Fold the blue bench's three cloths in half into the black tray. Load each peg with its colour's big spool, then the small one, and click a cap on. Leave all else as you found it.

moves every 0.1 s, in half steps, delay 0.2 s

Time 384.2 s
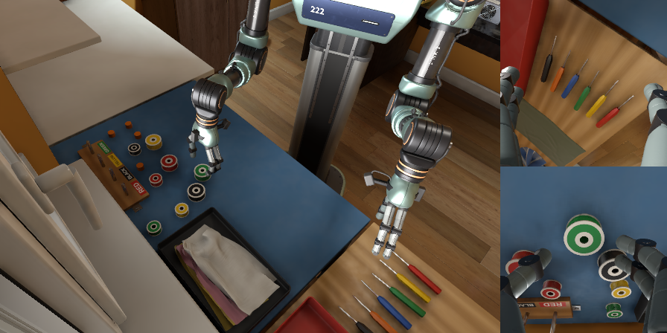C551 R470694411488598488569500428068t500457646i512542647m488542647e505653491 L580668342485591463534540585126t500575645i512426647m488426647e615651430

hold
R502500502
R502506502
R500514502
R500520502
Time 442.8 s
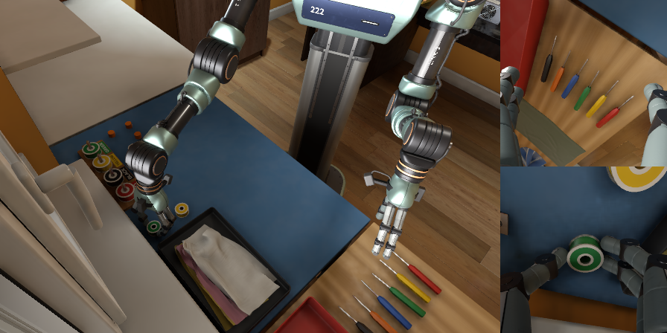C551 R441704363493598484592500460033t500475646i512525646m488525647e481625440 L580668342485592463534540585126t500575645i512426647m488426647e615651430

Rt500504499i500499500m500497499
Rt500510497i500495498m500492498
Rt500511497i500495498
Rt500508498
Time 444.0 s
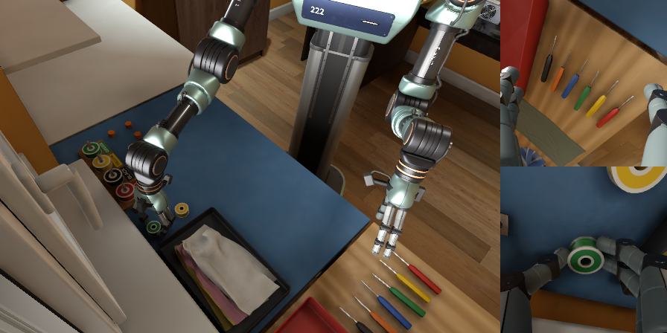C551 R441704363493598484592500460029t500477645i512521646m488525647e481625440 L580668342485591463534540585126t500575645i512426647m488426647e615651430

R502466506
R502458508500502500500
R501456512
R500454528502508498500
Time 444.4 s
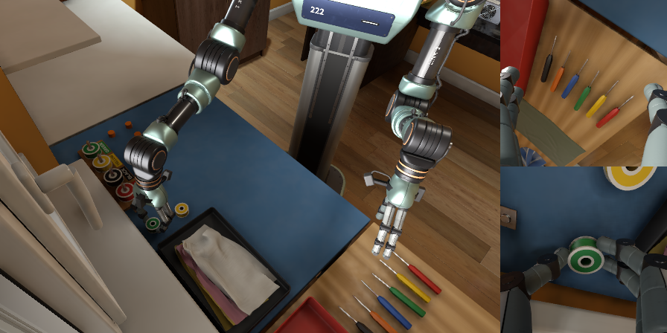C551 R441699363493598484592500460029t500477645i512521646m488525647e481627442 L580668342485592463534540585126t500575645i512426647m488426647e615651430

R499452552504518498500i500493498m500488497
R496454570504524498500
R491464578504528498500t500513496i500492497m500487496
R483474577502530498500t500514495i500490497m500486496
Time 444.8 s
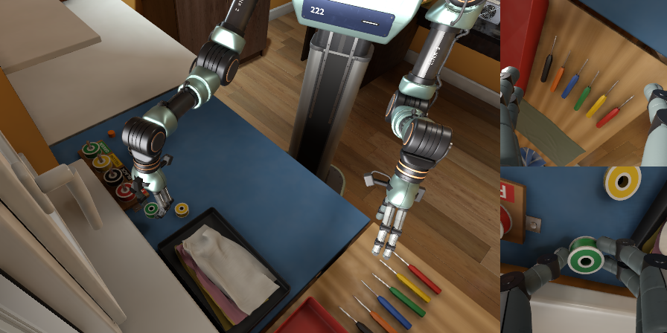C551 R441689371492599486588500452029t500477645i512521646m488525647e481633449 L580668342485592463534540585126t500575645i512426647m488426647e615651430

R475482573502530498500t500515495
R470488568502528498500
R464490570500530500500m500486496
R460492570500530500500t500513496i500492498m500487496
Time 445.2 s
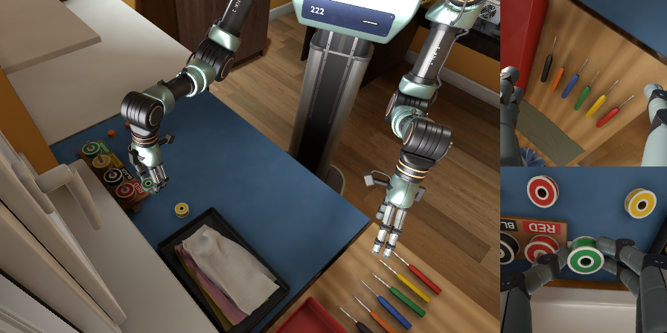C551 R436684387491599489576500434028t500477645i512521646m488525647e478639462 L580668342485592463534540585126t500575645i512426647m488426647e615651430

R456494567500530500500t500510497i500494499m500489497
R450494565500530500500
R446496559500530500500i500494498
R445496555500530500500
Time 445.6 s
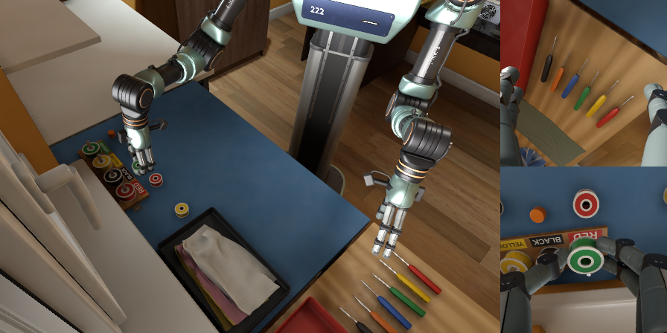C551 R427683401488599492559500419028t500477645i512521646m488525647e470639475 L580668342485591463534540585126t500575645i512426647m488426647e615651430

R441498554500532500500
R436498556500532500500
R435496554500532500500
R439496552500532500500
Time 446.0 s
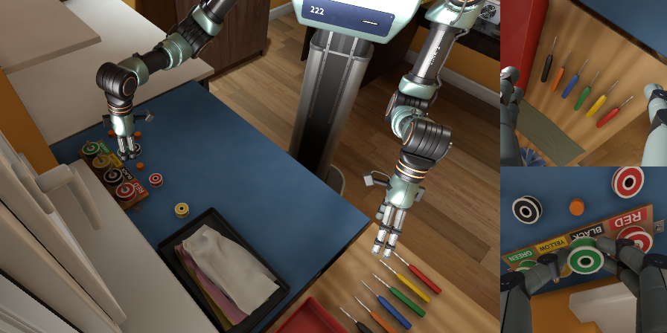C551 R414683413487599494539500408028t500477645i512521646m488525647e461635485 L580668342485592463534540585126t500575645i512426647m488426647e615651430

R443498547500528500500
R445498541500526500500
R450496535500524502500
R454498529500522504500
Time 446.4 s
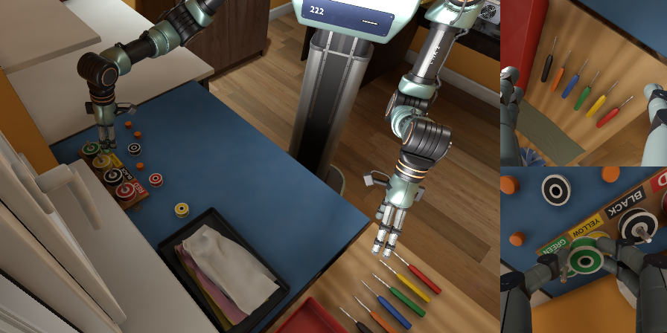C551 R401683423486599497518500402028t500477645i512521646m488525647e454629490 L580668342485591463534540585126t500575645i512426647m488426647e615651430

R452500523500520504500
R455500517502516504500
R459500509502514504500
R470504502500510504500t500511496
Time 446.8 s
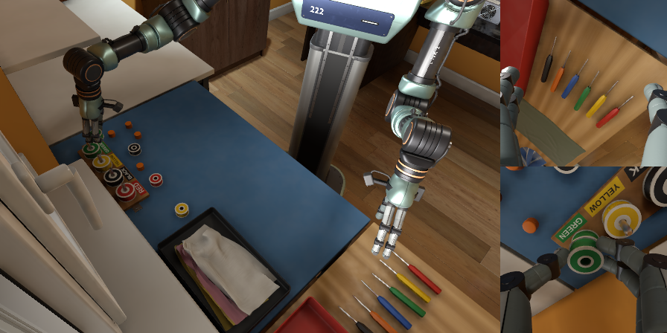C551 R390684429485599500501500400028t500477645i512521646m488525647e451625490 L580668342485591463534540585126t500575645i512426647m488426647e615651430

R478504497
R488502493
R496500494
R500500498
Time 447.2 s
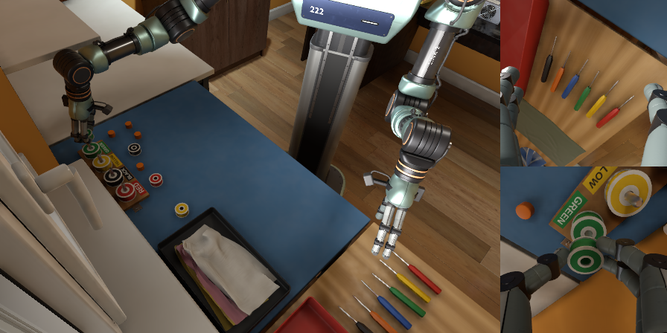C551 R383685429483599501496500400028t500477645i512521646m488525647e450623485 L579668342485591463534540585126t500575645i512426647m488426647e615651430

R502498500
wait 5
R504496500
hold
hold
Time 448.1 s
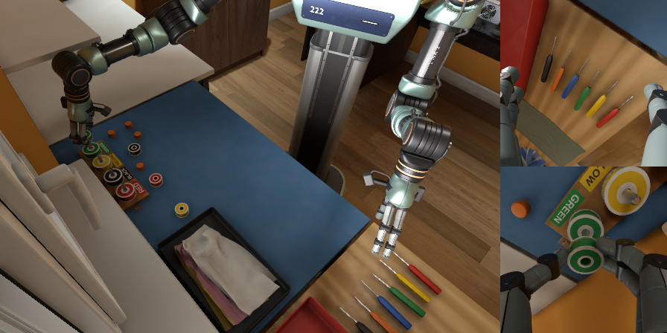C551 R383685428483598501496500400028t500477645i512521646m488525647e450623483 L580668342485592463534540585126t500575645i512426647m488426647e615651430

hold
R504498500
R504500498
R504502500
R504502500t500511497m500488496
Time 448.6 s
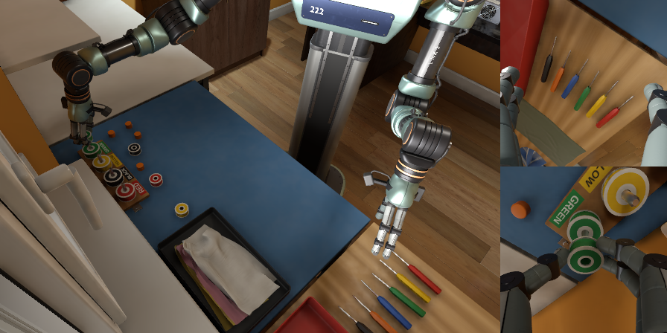C551 R383686428483598501496500400028t500477645i512521646m488525647e450623483 L580668342485591463534540585126t500575645i512426647m488426647e615651430

R504504500
R502506500
R502506502
R504506502
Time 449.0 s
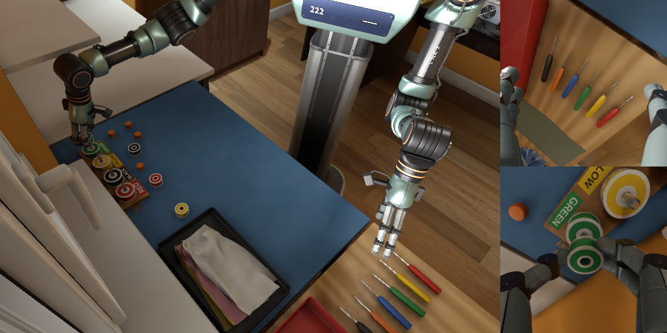C551 R383687428483598501496500400028t500477645i512521646m488524646e451624483 L580668342485591463534540585126t500575645i512426647m488426647e615651430

R504504502
R502502500
hold
hold
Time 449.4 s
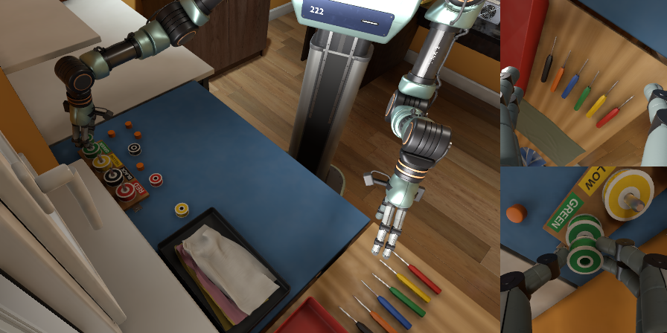C551 R383689428483598501496500400028t500477645i512521646m488524646e451624482 L580668342485592463534540585126t500575645i512426647m488426647e615651430

hold
R504500502
R504504502
R504510502
R502514502
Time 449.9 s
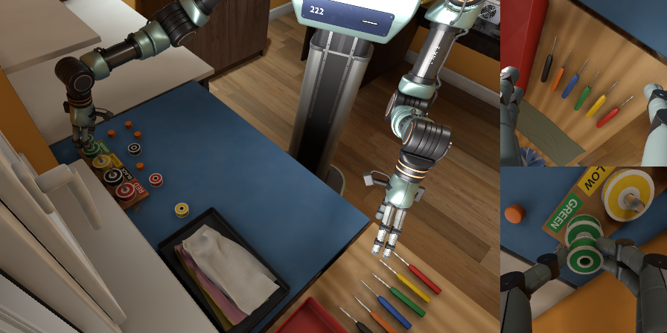C551 R383690428483598501496500400028t500477645i512521646m488524646e451624482 L580668342485592463534540585126t500575645i512426647m488426647e615651430

R502516500
R502514500
R504512502t500513496
R504506502
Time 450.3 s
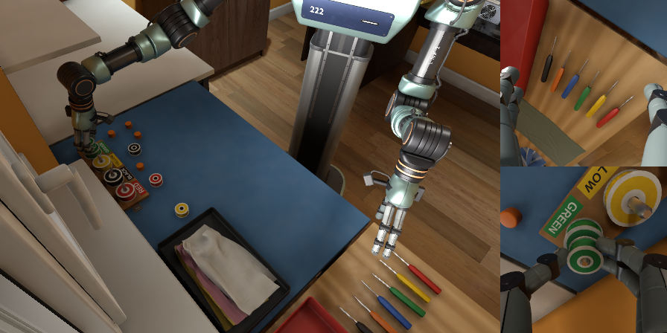C551 R383693428483599501496500400028t500477645i512521646m488524646e452625481 L580668342485592463534540585126t500575645i512426647m488426647e615651430

hold
R502498500
hold
hold
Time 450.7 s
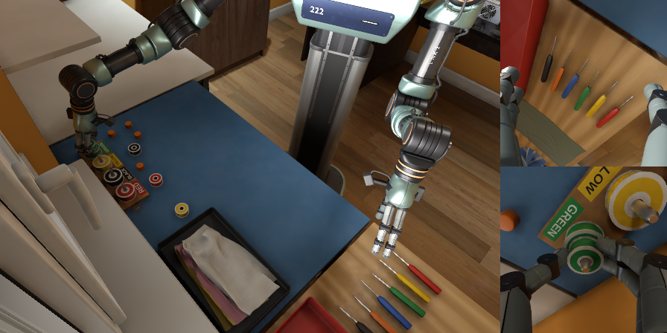C551 R383695428483598501496500400028t500477645i512521646m488524646e452625480 L580668342485591463534540585126t500575645i512426647m488426647e615651430

Rt500509497i500496499m500491497
Rt500503499i500498500m500497499
Rt500499500i500501500m500501500
Rt500498500i500502500m500502500
Rt500497500i500503500m500503500
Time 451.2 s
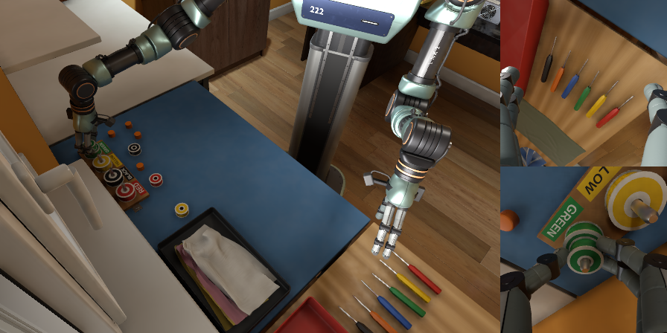C551 R383695428483598501496500400030t500476645i512521646m488525646e452625480 L580668342485592463534540585126t500575645i512426647m488426647e615651430

Rt500496500i500504500m500504500
Rt500493500i500507500m500506500
Rt500495500m500503500
Ri500505500
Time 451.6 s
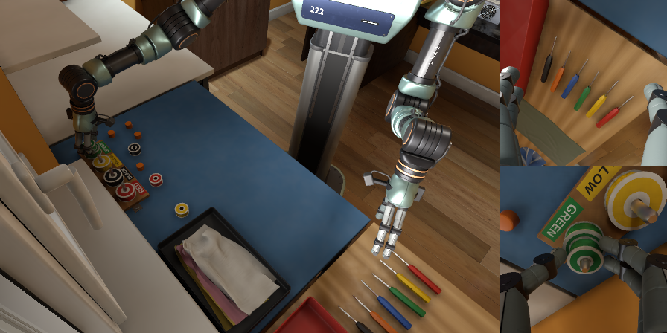C551 R383695428483598501496500400037t500473646i512525646m488528646e452625480 L580668342485592463534540585126t500575645i512426647m488426647e615651430

hold
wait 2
R504494502t500498500i500502500m500501500
R504490502
R502482502t500499500
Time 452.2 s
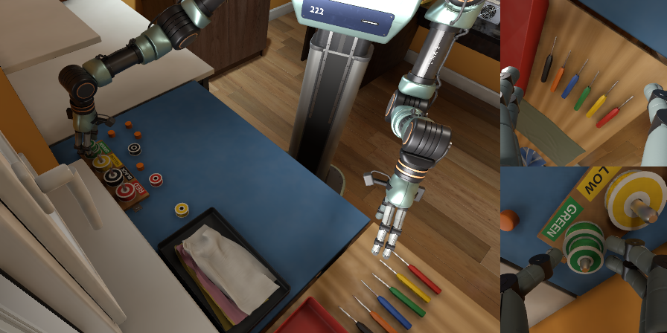C551 R383695428483598501496500400045t500468646i512530646m488531646e452625480 L580668342485592463534540585126t500575645i512426647m488426647e615651430

R502474502
R504468502
R508468504
R514468505
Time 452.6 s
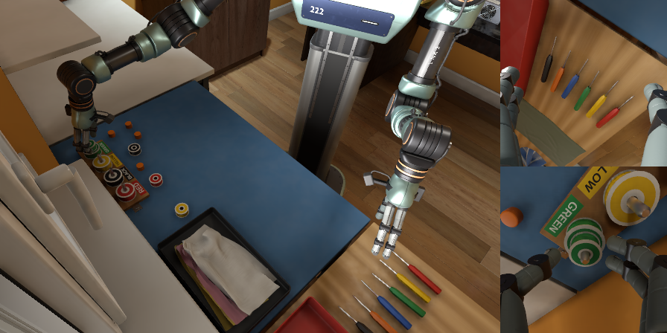C551 R383691428483598501496500400048t500467646i512532646m488532646e452625481 L580668342485592463534540585126t500575645i512426647m488426647e615651430

R522474507
R523482511500496500500
R527492512500490500500
R531498510500480498500
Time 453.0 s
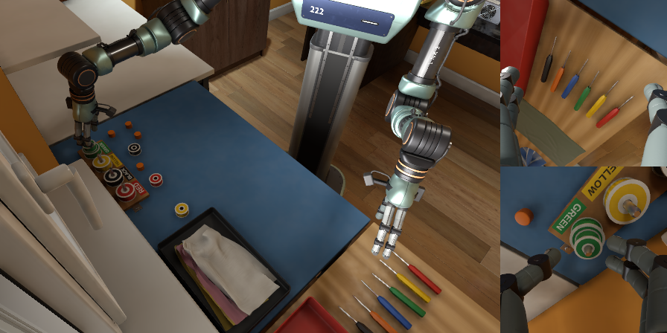C551 R386686429482598501496500400048t500467646i512532646m488532646e451625486 L580668342485592463534540585126t500575645i512426647m488426647e615651430

R534500508500472496500
R534500508500466496500
R534500508500464498500
R536500508500464498500
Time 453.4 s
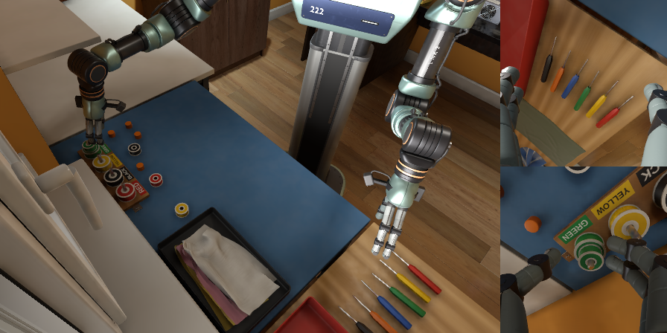C551 R392686431484599498513500401048t500467646i512532646m488532646e451625494 L580668342485592463534540585126t500575645i512426647m488426647e615651430

R536500506500464496500
R534502506500466496500
R532502506500468498500
R532506506502470498500
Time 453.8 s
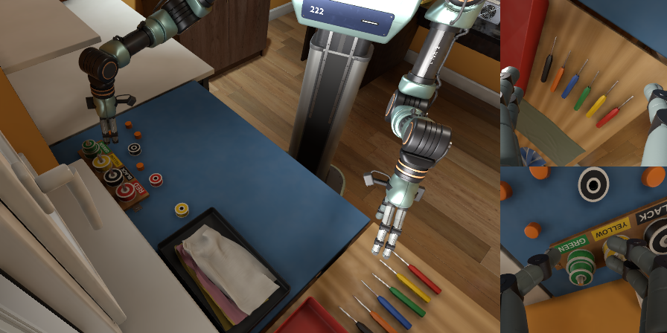C551 R399686432487599495539500408048t500467646i512532646m488532646e451625501 L580668342485592463534540585126t500575645i512426647m488426647e615651430

R532510506502470496500
R532514506502470496500
R530516504502470496500
R530520504502470496500
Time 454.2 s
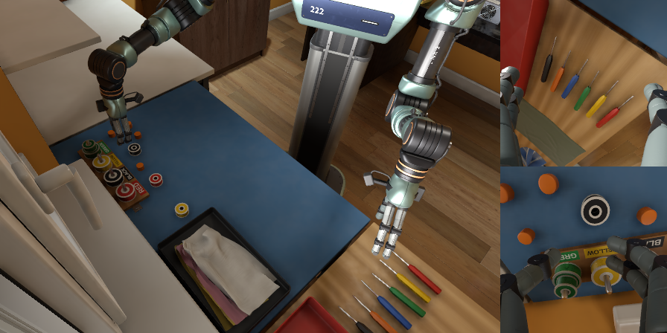C551 R406689433490599493559500419048t500467646i512532646m488532646e452625505 L580668342485592463534540585126t500575645i512426647m488426647e615651430

R530520504502472498500
R524514503502478498500
R514506503500488498500
R508502502500494500500
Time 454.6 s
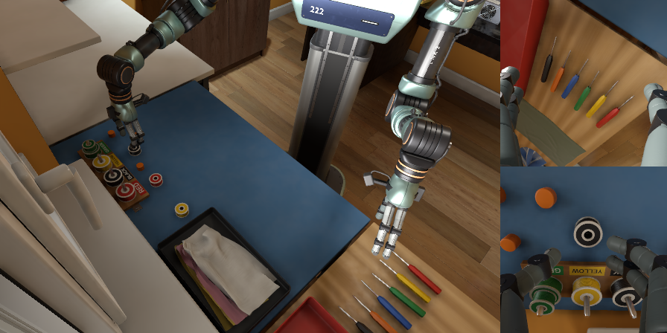C551 R412693434494600493575500433048t500467646i512532646m488532646e454627507 L580668342485592463534540585126t500575645i512426647m488426647e615651430

hold
R502498500500500500500
hold
hold
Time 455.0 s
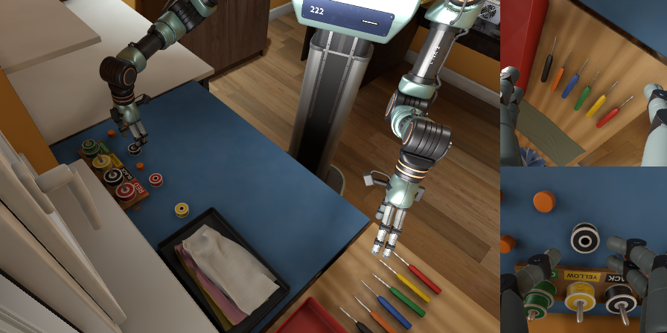C551 R413694434494600493577500437048t500467646i512532646m488532646e455628507 L580668342485591463534540585126t500575645i512426647m488426647e615651430

R502500502
R502504502
R502514502
R504520500
R504522500
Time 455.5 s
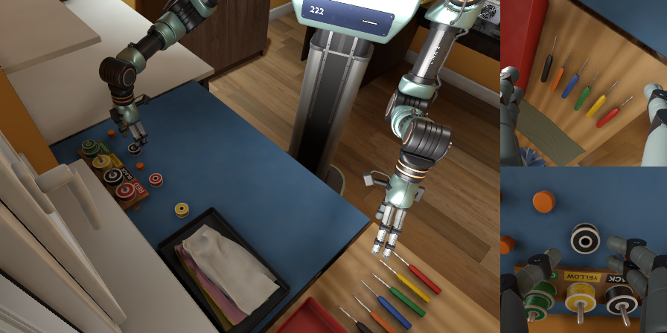C551 R413695434495600493577500436048t500467646i512532646m488532646e455628507 L580668342485592463534540585126t500575645i512426647m488426647e614651430

R502522502
R502522502
R502520502
R504516502
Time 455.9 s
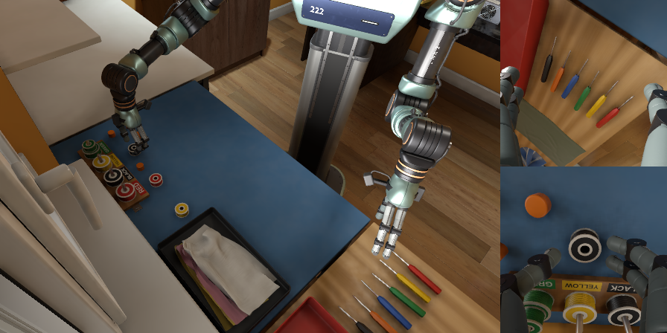C551 R413700434495600493577500436048t500467646i512532646m488532646e457631505 L580668342485592463534540585126t500575645i512426647m488426647e614651430

R504508502
R502502500
hold
hold
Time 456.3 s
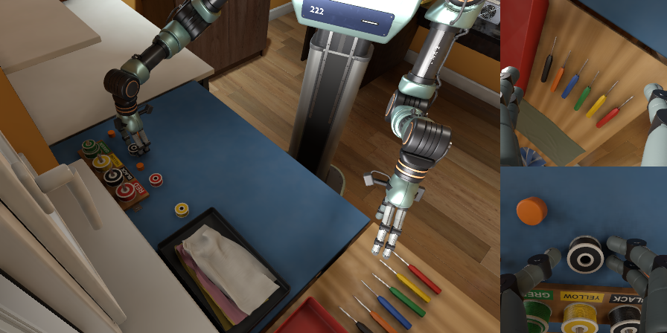C551 R413704434495600493577500436048t500467646i512532646m488532646e459632504 L580668342485592463534540585126t500575645i512426647m488426647e615651430

hold
Rt500505500i500496500m500495500
hold
Rt500505500i500496500
Rt500505500i500496500m500496500
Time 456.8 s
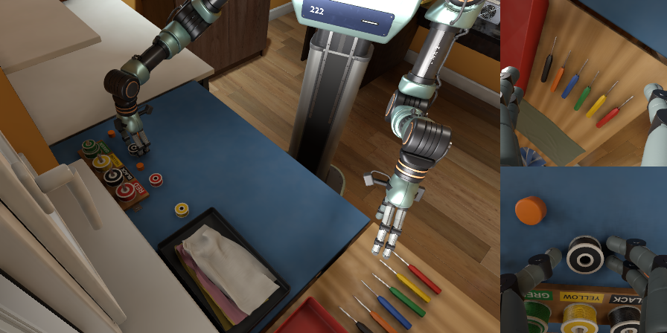C551 R413704434495600493577500436044t500469646i512531646m488530646e459633504 L580668342485592463534540585126t500575645i512426647m488426647e615651430

Rt500505500i500496500m500496500
Rt500505500i500496500m500496500
Rt500505500i500496500m500496500
Rt500500499i500496501m500501500
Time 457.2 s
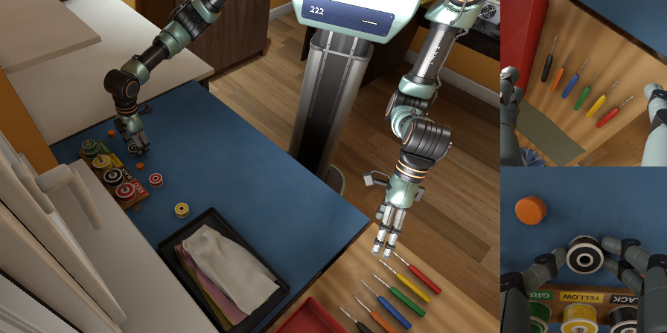C551 R413704434495600493577500436034t500475646i512526646m488526646e459633504 L580668342485592463534540585126t500575645i512426647m488426647e615651430

Rt500499500i500496501
Rt500502499i500501500m500499500
Rt500509498i500497499m500494499
Rt500514496i500493497m500490498
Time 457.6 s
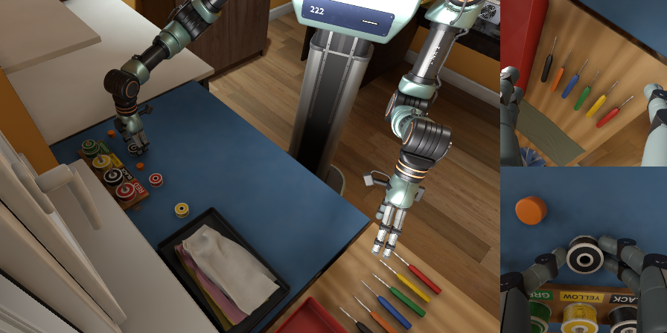C551 R413704434495600493577500436033t500474646i512523647m488526647e459632504 L580668342485591463534540585126t500575645i512426647m488426647e615651430

Rt500511497m500492498
Rt500511496i500492497m500490497
Rt500511496
Rt500512496
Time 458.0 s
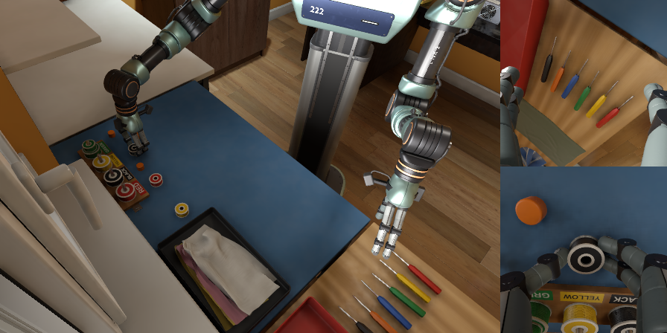C551 R413704434495600493577500436030t500477645i512523646m488525647e459632504 L580668342485592463534540585126t500575645i512426647m488426647e615651430

Ri500492498m500490497
R502494502i500491498m500489497
R502488502t500513496
R502478500
R502468498i500490497
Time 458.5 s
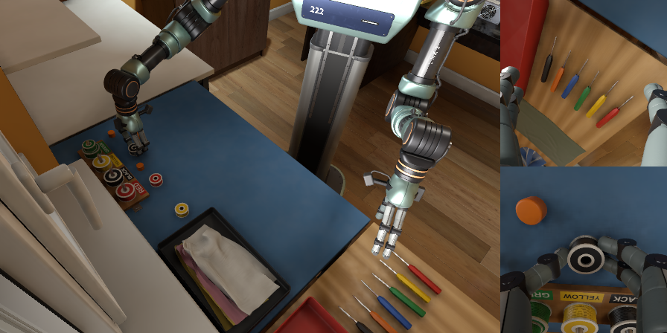C551 R413704434495600493577500436029t500477645i512523646m488525646e459632504 L580668342485592463534540585126t500575645i512426647m488426647e615651430

R502462498m500488497
R502460496t500514495
R501458490500498500500
R501460478500494500500
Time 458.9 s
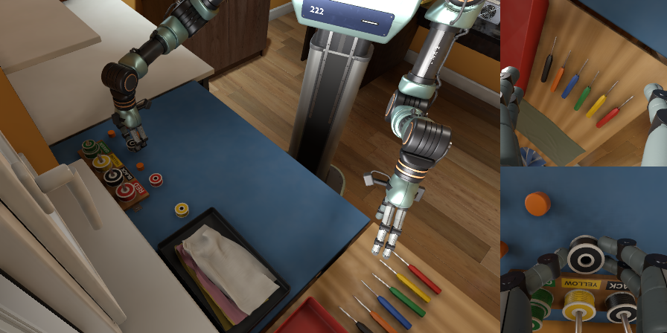C551 R413697433494600493577500436029t500478645i512523646m488525646e457630506 L580668342485592463534540585126t500575645i512426647m488426647e614651430

R500460464500490500500t500515495i500489497m500487497
R499464454500488500500
R497470454500490500500m500487496
R497476454500490500500
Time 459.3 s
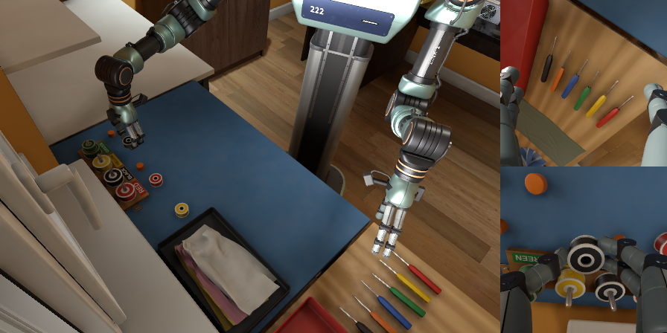C551 R413689428495600493580500440029t500478645i512523646m488525647e455629502 L580668342485591463534540585126t500575645i512426647m488426647e614651430

R495480454500490500500
R491484453500490502500
R487488453500490502500
R487492453500490500500
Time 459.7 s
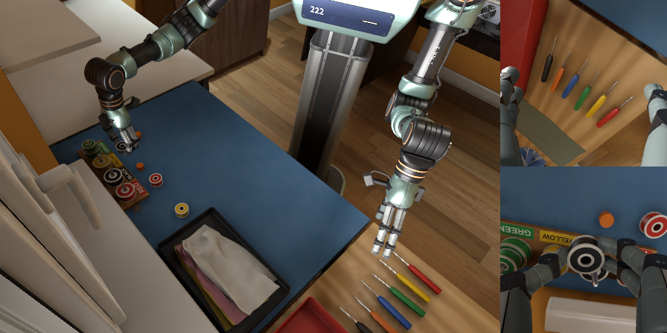C551 R411685417496600493585500447029t500478645i512523646m488525646e456631490 L580668342485591463534540585126t500575645i512426647m488426647e614651430

R487496457500492500500
R487498459500494502500
R486498467500496502500
R487500477
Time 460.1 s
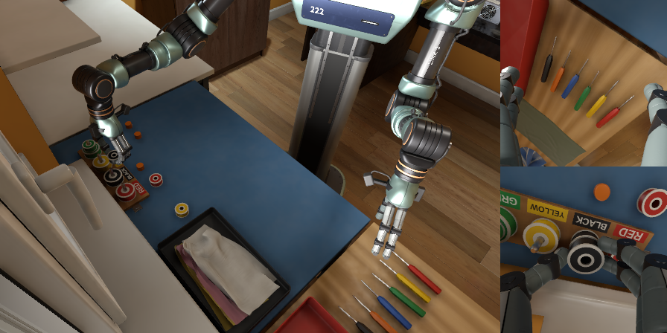C551 R408684407496600493588500452029t500478645i512523646m488525646e458630477 L580668342485592463534540585126t500575645i512426647m488426647e614651430

R491502487
R496502496
R500500500
hold
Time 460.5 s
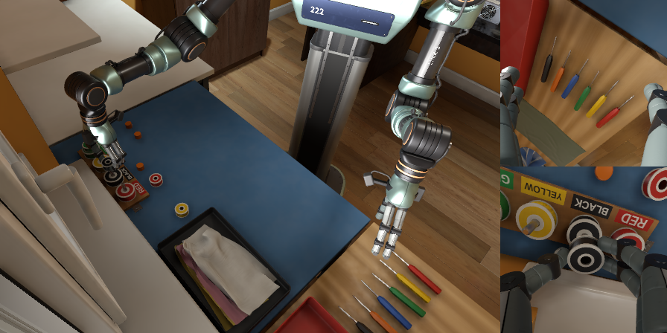C551 R405685403496600493589500454029t500478645i512523646m488525646e458627469 L580668342485592463534540585126t500575645i512426647m488426647e615651430

hold
R502500502
hold
R502504502
R502506500
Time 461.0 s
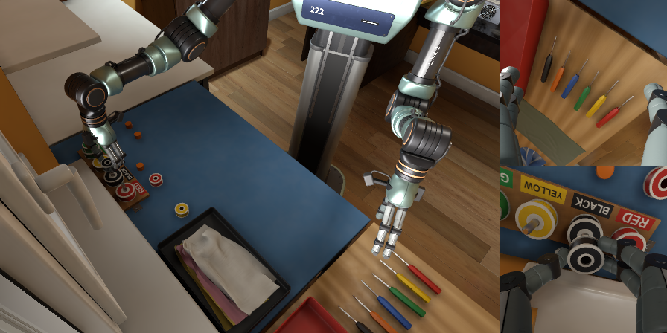C551 R405686403496600493589500454029t500478645i512523646m488525646e458627469 L580668342485592463534540585126t500575645i512426647m488426647e615651430

R502506500
R502504502
R502504502
R502506502
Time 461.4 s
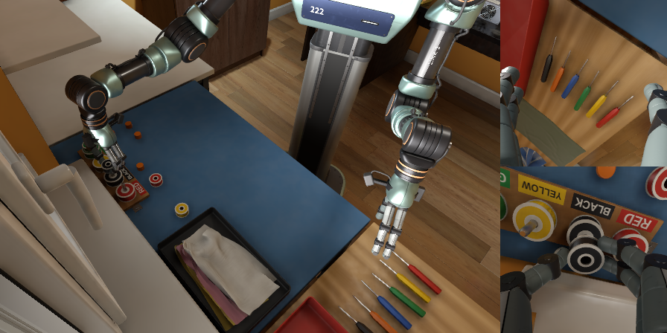C551 R405688402496600493589500454029t500478645i512523646m488525646e459627468 L580668342485592463534540585126t500575645i512426647m488426647e615651430

R502504500
R502502500
hold
hold
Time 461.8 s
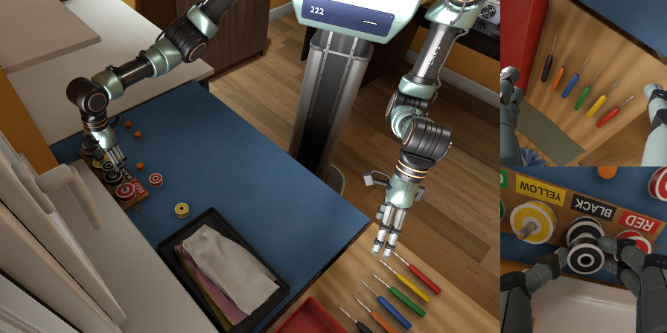C551 R405689402496600493589500453029t500478645i512523646m488525646e459627468 L580668342485591463534540585126t500575645i512426647m488426647e615651430

hold
R502500502
R502504502
R504510502
R504514502i500488496m500486496
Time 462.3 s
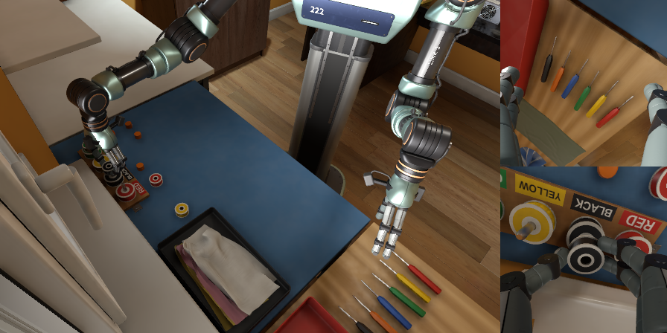C551 R405690402496600493589500454029t500478645i512523646m488525646e459627468 L580668342485591463534540585126t500575645i512426647m488426647e615651430

R502516502
R502514502
R502510500
R502506500
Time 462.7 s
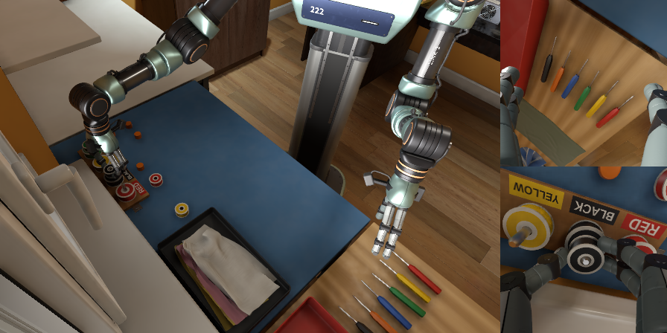C551 R405693403496600493589500454029t500478645i512522646m488525646e460628467 L580668342485592463534540585126t500575645i512426647m488426647e615651430

hold
R502498502
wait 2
Rt500508498i500494498m500493498
Rt500501500i500499500m500499500
Rt500499500i500502500m500502500
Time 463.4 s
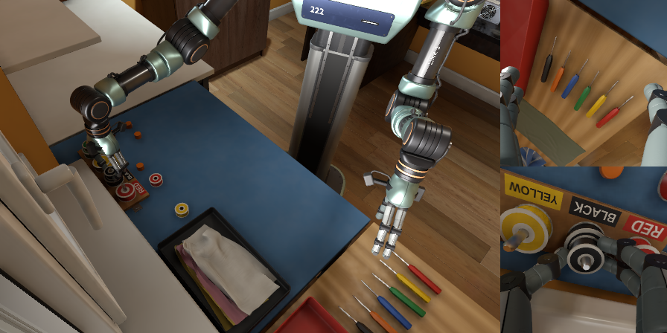C551 R405695402496600493589500454029t500478645i512522646m488525646e460628466 L580668342485591463534540585126t500575645i512426647m488426647e615651430

Rt500498500i500503500m500503500
Rt500497500i500504500m500504500
Rt500492500i500506500m500506500
Rt500493500m500504500
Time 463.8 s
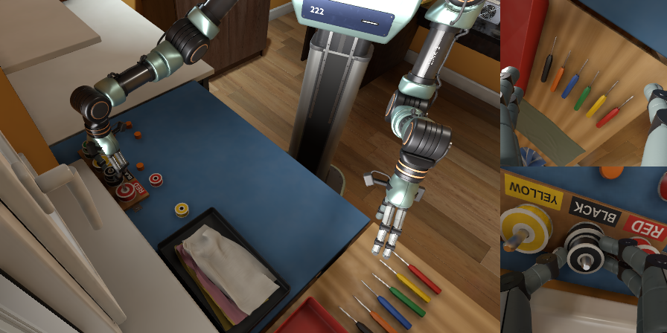C551 R405695402496600493589500454033t500475646i512524646m488527647e460628466 L580668342485592463534540585126t500575645i512426647m488426647e615651430

Rm500502500
hold
Ri500501500
hold
